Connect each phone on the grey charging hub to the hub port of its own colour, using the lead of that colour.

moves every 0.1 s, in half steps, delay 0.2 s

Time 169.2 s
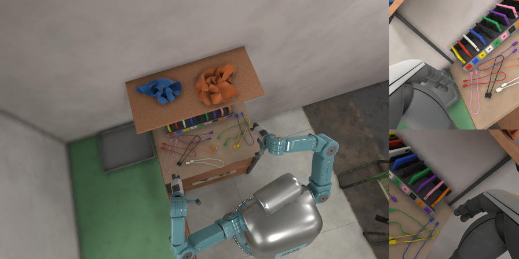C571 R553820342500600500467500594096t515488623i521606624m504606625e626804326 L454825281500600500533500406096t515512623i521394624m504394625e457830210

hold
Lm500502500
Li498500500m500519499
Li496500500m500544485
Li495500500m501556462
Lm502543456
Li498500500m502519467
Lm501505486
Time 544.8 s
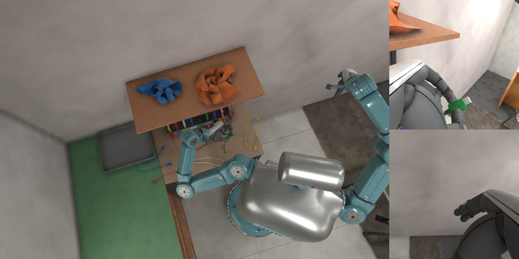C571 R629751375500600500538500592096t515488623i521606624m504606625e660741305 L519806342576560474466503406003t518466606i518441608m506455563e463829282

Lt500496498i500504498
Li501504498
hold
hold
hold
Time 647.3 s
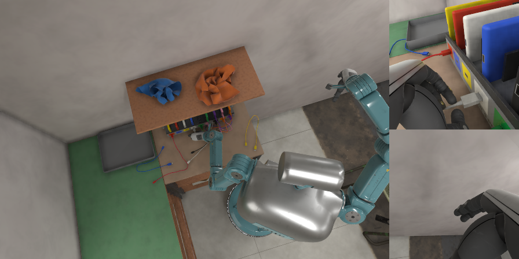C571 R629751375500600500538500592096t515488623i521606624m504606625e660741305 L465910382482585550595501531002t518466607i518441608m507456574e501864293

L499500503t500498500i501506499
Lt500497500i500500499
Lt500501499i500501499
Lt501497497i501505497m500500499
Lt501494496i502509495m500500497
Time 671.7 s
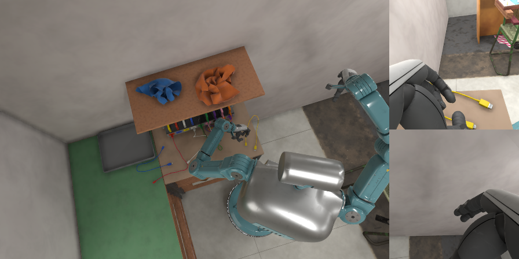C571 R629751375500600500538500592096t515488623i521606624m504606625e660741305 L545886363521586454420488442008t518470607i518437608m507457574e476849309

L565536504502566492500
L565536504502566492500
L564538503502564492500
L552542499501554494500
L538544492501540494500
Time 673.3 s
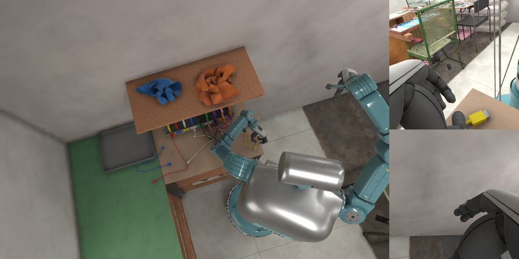C571 R629751375500600500538500592096t515488623i521606624m504606625e660741305 L566907360488587452403499523008t518470607i518437608m507457574e506856338

L487536480
L491530482
L497522488
L498518489
L498512494t500495500i501505500
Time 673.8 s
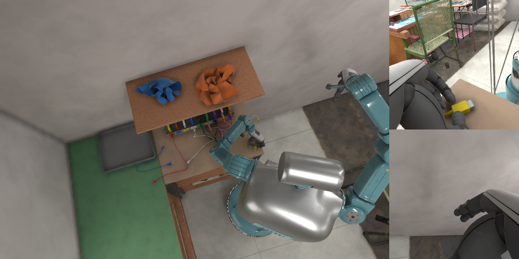C571 R629751375500600500538500592096t515488623i521606624m504606625e660741305 L564915356488587451403499523008t518470607i518437608m507457574e504858334

L498508497
L498510497
Lt500501500i500501500
Lt499498498i500503498m500500498
Lt500494497i501506497m500500497
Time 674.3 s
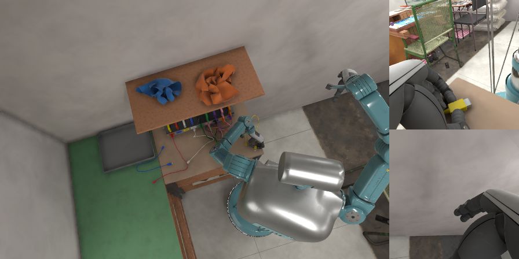C571 R629751375500600500538500592096t515488623i521606624m504606625e660741305 L564916355488587452403500523004t518467606i519440608m507457574e504858333

Lt500493497i501507497m500500497
Lt500493497m500500497
Lt500493497i501508497m500500497
Lm500500497
Le496496505
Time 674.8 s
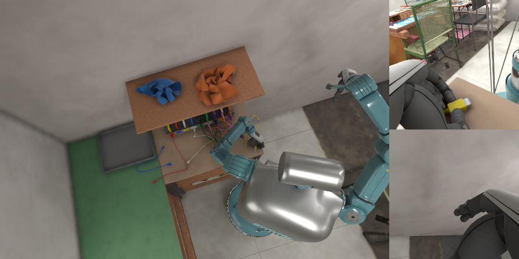C571 R629751375500600500538500592096t515488623i521606624m504606625e660741305 L564916355488587452403500523003t519467605i519440607m507456570e504858333

Lm500500497e491490511
Le487488516
hold
Lm500500497
L497504499
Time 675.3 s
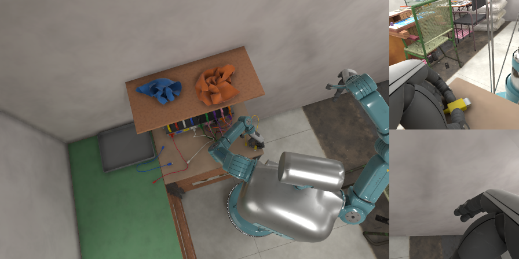C571 R629751375500600500538500592096t515488623i521606624m504606625e660741305 L564916355488587452403500523003t519467606i518440607m507456566e502856335

L498500501
L496490505500498500500m500499498
L491476511500494500500
L471458510500478500500t499495498i501506498
L443446505500460500500t499498499i500503499e417480455
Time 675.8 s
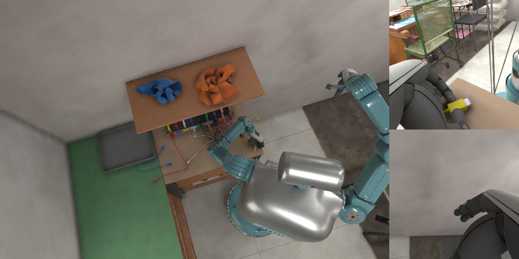C571 R629751375500600500538500592096t515488623i521606624m504606625e660741305 L563915355489587452402500522003t519467606i518441607m507456563e501856336

L418438497500448500500t499497499e390466429
L408434492500440500500t500496498i501505498
L405434491499436498500t500495498i501506497
L407440490499436498500
L410452488499434498500t501494497i502507496e430440385
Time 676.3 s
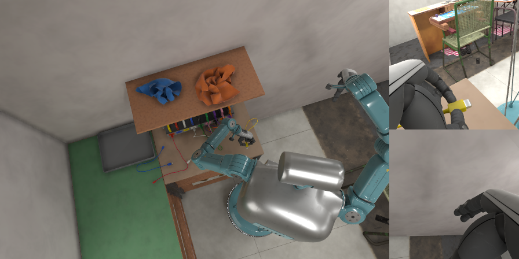C571 R629751375500600500538500592096t515488623i521606624m504606625e660741305 L546900355509587452402499481003t518467606i518440608m507455563e480849323

L412464487500432500500t501493497i502508496e457454372
L409470486500432500500e482464365
L409472486500432500500t501491496i501509495
L409474486500432500500e524482371
L406478486498434501500e538488381
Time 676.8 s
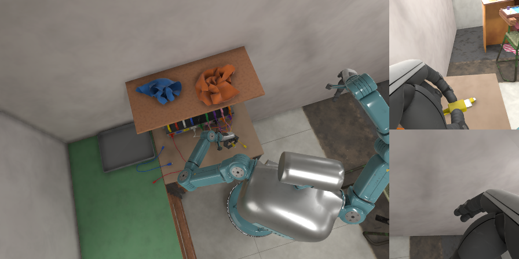C571 R629751375500600500538500592096t515488623i521606624m504606625e660741305 L524888353536587466430501429003t518467606i519441608m507455563e463834292

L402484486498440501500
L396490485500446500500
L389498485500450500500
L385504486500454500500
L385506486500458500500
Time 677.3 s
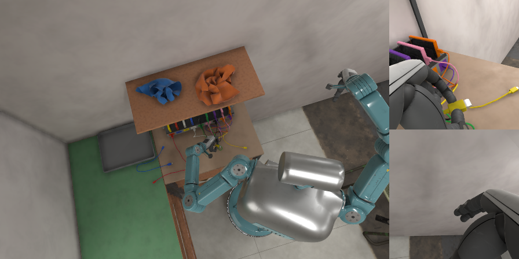C571 R629751375500600500538500592096t515488623i521606624m504606625e660741305 L499884350549587489478500402003t518467606i518441608m507455563e471830264

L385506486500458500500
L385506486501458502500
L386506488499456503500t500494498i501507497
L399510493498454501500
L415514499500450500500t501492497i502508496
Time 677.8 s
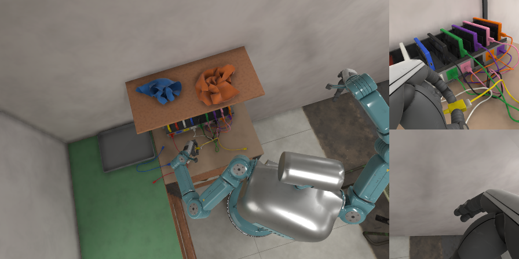C571 R629751375500600500538500592096t515488623i521606624m504606625e660741305 L465885347549587511521500402003t518467606i518441608m507455563e477829256

L448524513500444500500t501491496i502509495
L482534524499438503500
L504536531501438502500
L509534535503438501500
L507534536503436501500
